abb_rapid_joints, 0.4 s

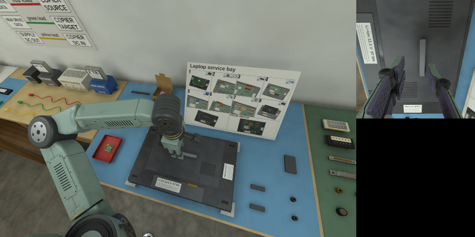R joints -53 112 64 125 58 97 11, 547 -98 999, 1 0 -100, 100 0 1, 36. Torso joints 617. Base. Camera 342 -226 1562, 50 25 -83, 28 -95 -12
MoveAbsJ [-53.5,111.8,64.1,125.1,57.6,96.5,11.3], vmax, fine, tool0;
g_MoveTo 35.6;
Set_torso [617.4];
Set_base [0.0,0.0,0.0];

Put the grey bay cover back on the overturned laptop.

MoveAbsJ [-55.7,114.9,54.6,126.3,48.8,99.9,7.6], vmax, fine, tool0;
